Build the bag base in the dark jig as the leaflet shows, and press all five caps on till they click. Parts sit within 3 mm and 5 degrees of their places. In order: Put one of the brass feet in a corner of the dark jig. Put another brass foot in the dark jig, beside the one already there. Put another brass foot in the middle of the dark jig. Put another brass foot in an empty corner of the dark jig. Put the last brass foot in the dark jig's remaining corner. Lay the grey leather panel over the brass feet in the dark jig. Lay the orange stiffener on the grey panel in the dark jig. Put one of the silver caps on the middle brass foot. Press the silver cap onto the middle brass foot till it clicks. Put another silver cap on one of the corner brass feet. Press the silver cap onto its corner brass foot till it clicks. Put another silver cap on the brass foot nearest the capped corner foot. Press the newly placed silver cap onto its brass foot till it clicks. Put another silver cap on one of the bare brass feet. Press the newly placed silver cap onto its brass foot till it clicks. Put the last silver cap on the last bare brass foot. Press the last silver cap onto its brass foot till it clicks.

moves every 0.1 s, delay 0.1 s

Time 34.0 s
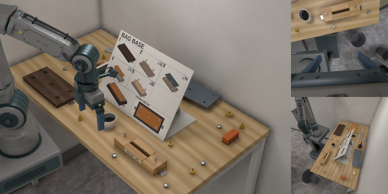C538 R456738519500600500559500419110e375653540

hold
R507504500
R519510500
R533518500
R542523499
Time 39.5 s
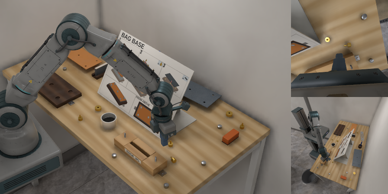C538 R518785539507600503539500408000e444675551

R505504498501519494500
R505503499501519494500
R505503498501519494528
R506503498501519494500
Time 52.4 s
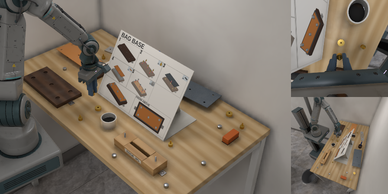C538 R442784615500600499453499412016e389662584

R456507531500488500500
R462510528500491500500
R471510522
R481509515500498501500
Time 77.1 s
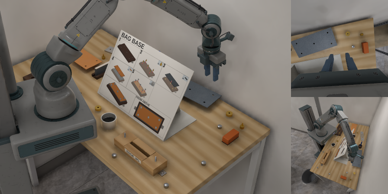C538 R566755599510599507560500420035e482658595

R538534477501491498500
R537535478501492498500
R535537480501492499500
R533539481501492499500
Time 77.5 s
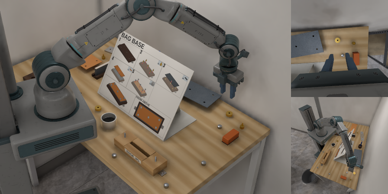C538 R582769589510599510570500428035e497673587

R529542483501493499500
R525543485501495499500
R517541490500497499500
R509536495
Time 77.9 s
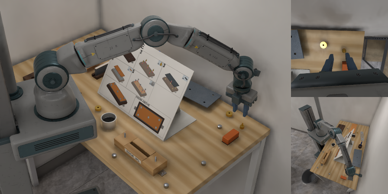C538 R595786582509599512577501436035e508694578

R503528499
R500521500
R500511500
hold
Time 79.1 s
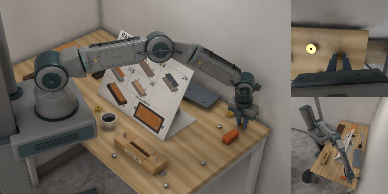C538 R597799580510599512577500436016e511705576

R493473505e493474509
R484463510500498500500e488459513
R476459515500496500500
R470457520500493500500
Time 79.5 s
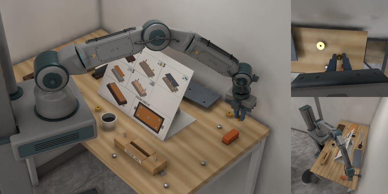C538 R593788583510599513578500438016e508695579

R466458522500491501500
R464459522500489501500
R464460522500488501500
R463461522500487501500
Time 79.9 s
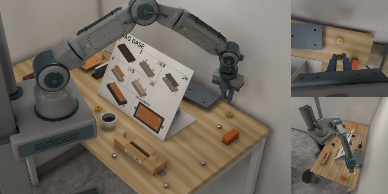C538 R579771592509599514586500449016e498673585

R462462522500487501500
R461463522500487500500
R460463523500487500500
R460464523500487501500e463469505
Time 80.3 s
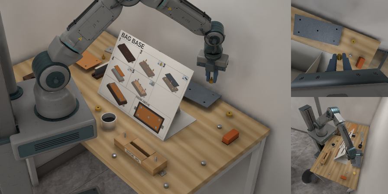C538 R563755601506599515594499466016e485656587

R459465523500488501500e463472504
R458467523499488501500e463473499
R457468522499487500500e463474495
R456470522500487500500e463476494
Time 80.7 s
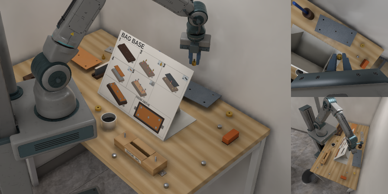C538 R545741611503599515599500483016e469643587

R454472522500487501500
R452475522500487501500
R450479521500487501500
R448483520500487500500
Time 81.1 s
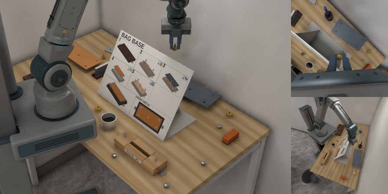C538 R526730620500599516600500502016e454634584

R447488519500488500500
R445496517500488501500
R444502515500487501500
R444509513500487501500
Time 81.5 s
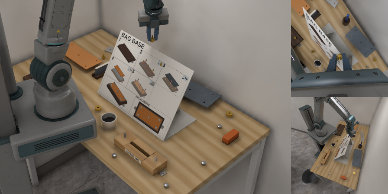C538 R503726627497599515598500520016e440628578

R445514511500487500500
R447520510500487500500
R448523509500487501500
R448525509500487501500
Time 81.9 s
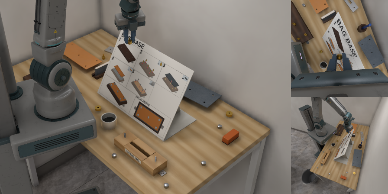C538 R480733632495599514593499538016e431626574

R449526510501487500500
R449526510501487500500
R449526511500488501500
R449526512500488501500
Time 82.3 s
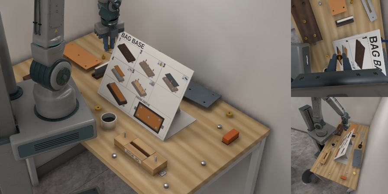C538 R459744635492599514584499554016e428626574

R449526513500487500500
R449525513500487500500
R450524513500487500500
R450524513500487501500
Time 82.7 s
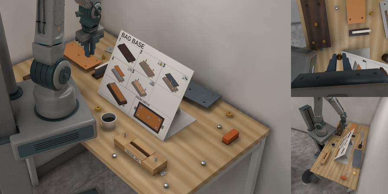C538 R438755641489599511573500569016e428627582

R449524514500487501500
R449524514500487500500
R453523513501488500500e488512533
R469514508501492501500
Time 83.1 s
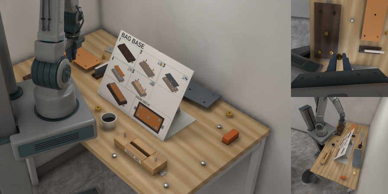C538 R417765646488599509558500581016e427631595

hold
R501500500500500500500
R502500499
R500500500
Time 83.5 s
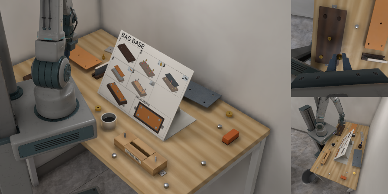C538 R412768648487599509555500584016e424633600

R497501501500499500500
R480509505500495500500
R461519511500490500500
R449525514500488500500
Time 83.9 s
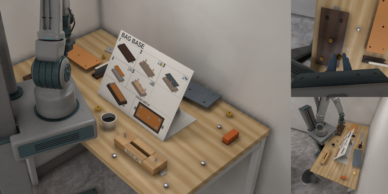C538 R407770649486599508551500586016e423634602

R448525514500487500500
R449524513501488500500
R450524513501490501500
R453524512500493501500
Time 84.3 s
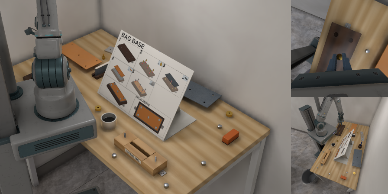C538 R385781655486599506535500594016e412642616

R458521511500496500500
R468516509500498500500
R477510506
R489505503
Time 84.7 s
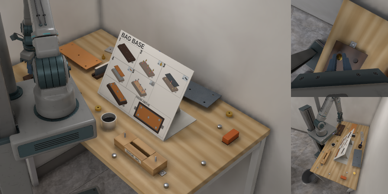C538 R369789659485599504529500596016e400651624

hold
hold
hold
R506504499
R510509498500499500500
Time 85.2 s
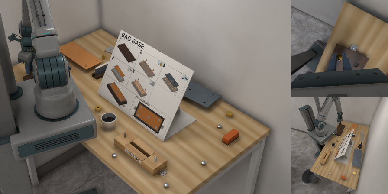C538 R367790660485599505530500595016e398652625

R509513498
R504512498
R501510499
R500508499
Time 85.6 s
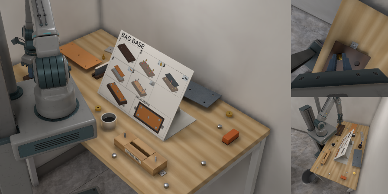C538 R370794659485599504529500596016e400655629

R500505500
hold
hold
R500500500501500500511
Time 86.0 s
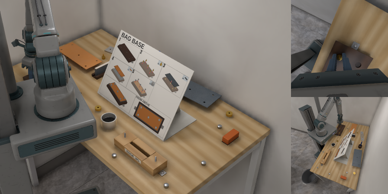C538 R370796659485599504529500596016e399657630

hold
hold
hold
R501494500
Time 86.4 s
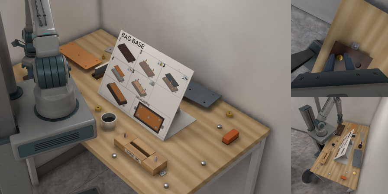C538 R370796659485599505529499596027e399657630

R501482500
R504474502
R509474505
R518479511499501500500
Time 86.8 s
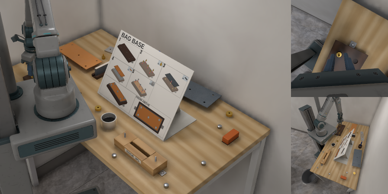C538 R371789659485599505529499596027e400652626

R528483518499502499500e515492494
R537487523499502498500
R543491526499502497500
R547495529499502497500
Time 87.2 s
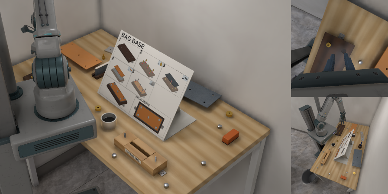C538 R384782667487599504531500595027e407648623

R548497530499502497500
R548499529499502497508
R548500529499503497500
R548502529499503497500
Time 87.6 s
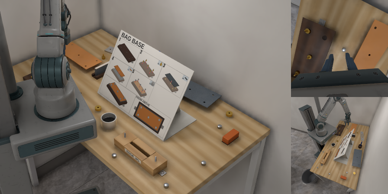C538 R403781680491600503534500594035e416651627

R547504529499502497500e516515514
R547505529499502497500e515517514
R547505529500502497500e516519515
R548507529500503497500
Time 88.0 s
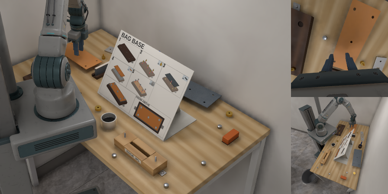C538 R423783692495600501537501593035e424657632

R547509529499503497500
R542513526
R535517522499501498500
R525521515500501498500
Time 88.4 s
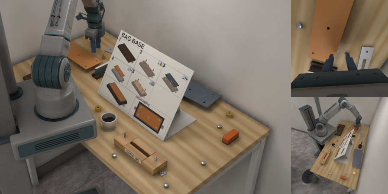C538 R442787703498600500540501592035e432667639

R514524508
R506524503
R502522501
R500516500
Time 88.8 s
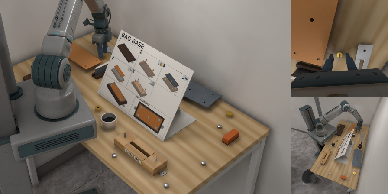C538 R447797707499600500541500591035e436676644

R499507500
hold
hold
R501500500
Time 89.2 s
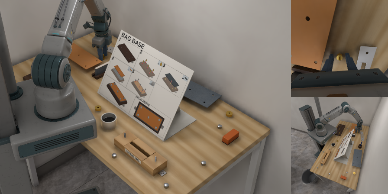C538 R447800707500600500541500591035e436679645

R501500500500500500465
hold
hold
hold
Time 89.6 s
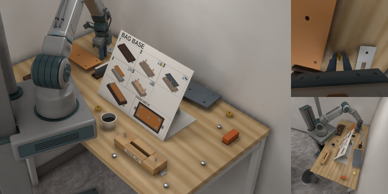C538 R447800707500600500541500591016e436679645

R499494499
R498483498
R492476496500501500500
R484475492
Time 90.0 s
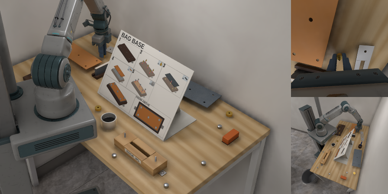C538 R447795706500600501541500591016e436677644

R473479486500502500500e480476489
R463482481500502500500e474475488
R455486477499503500500e471476488
R452490476499503500500e471479488
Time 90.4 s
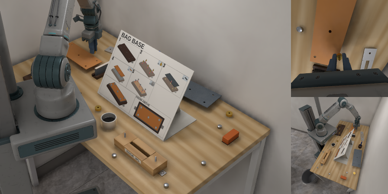C538 R434787700500600501543499590016e428667639

R451494475500503500500e471482488
R451497474500503500500e471485488
R452499474500503500500e471488489
R453501474500503501500e471491489
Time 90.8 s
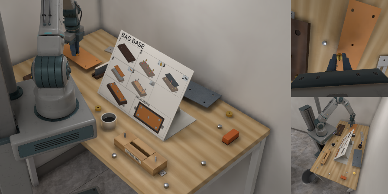C538 R414785689500600500547500588016e416659634

R452502475500503501500
R451501475500503500500
R453503476499502500500
R457506477499502500500
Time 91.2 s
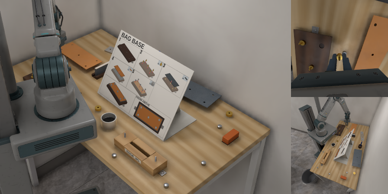C538 R394786679500600501551500586016e403655629

R466509482
R475509487500501500500
R486507492
R494503496
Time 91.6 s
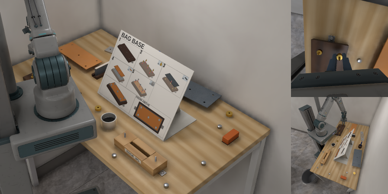C538 R381789672500600500553500585016e394656627

hold
hold
hold
R505505498
R509510495
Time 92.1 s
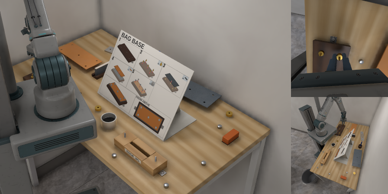C538 R380790672500600500553500585016e393656627

R508513495
R503512498
R501511498
R500508499
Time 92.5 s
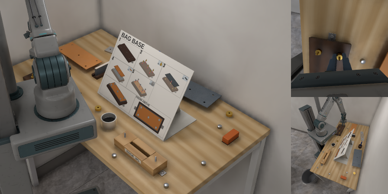C538 R383794670500600500553500585016e394659630

R500504500
hold
hold
R500501500500500500511
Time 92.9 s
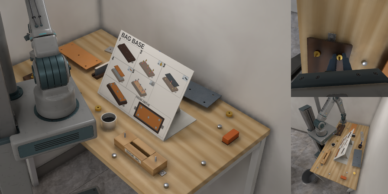C538 R383796670500600500553500585016e393660631

hold
hold
hold
R501497500
R501486500
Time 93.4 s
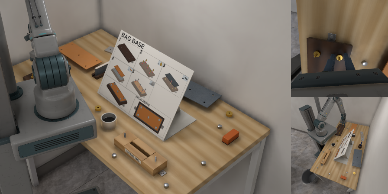C538 R383797670500600500553500585027e393660631

R503475501
R509471503
R518473505
R530477510e519486492
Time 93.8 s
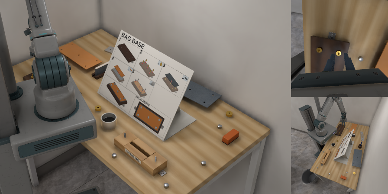C538 R384788671500600500553500585027e396655627

R538479512501501500500e522489495
R545482515e526491497
R550485516e528494499
R553487516
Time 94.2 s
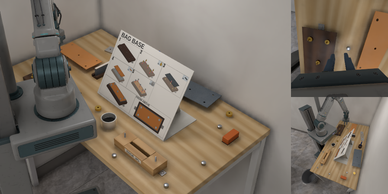C538 R399779676500600501553499584027e405650624

R554489516501500499500
R554489515501501499500
R553490515501501499500
R553490514
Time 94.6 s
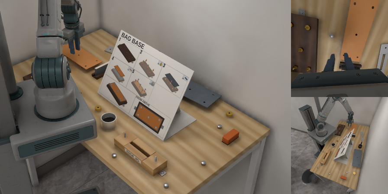C538 R421775682500600502554498584027e417649625

R554491513501500499500
R555490512502501499500
R555490510e522504501
R555488508501501499500e521504500
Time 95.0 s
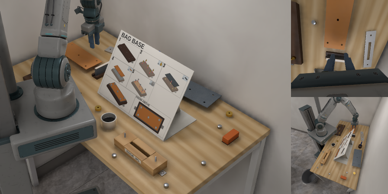C538 R443770688501600503555497584027e429650625

R554488506501501498500
R555488502502501498500
R555488497502501499500
R555488491502501499500
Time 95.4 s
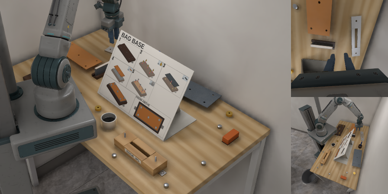C538 R466766690503600505556494583027e438652624

R554490486502502499500
R552492481502502498500
R550494476502501498540
R548497471502501498540
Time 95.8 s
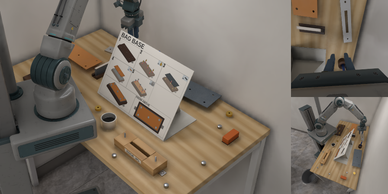C538 R489761685504600508557491581027e449652620

R547500467502502498540e520497484
R545503465502502498540e519498484
R542504465503502498529e520499483
R541506463503502498500e521500482
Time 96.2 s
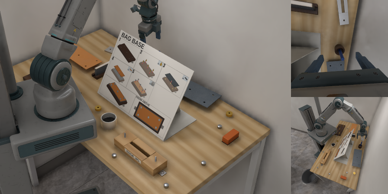C538 R508761672507599510559487580107e458650613

R540508462503502498500
R540511461503502498500
R539514461503502498500
R537517461503502497500
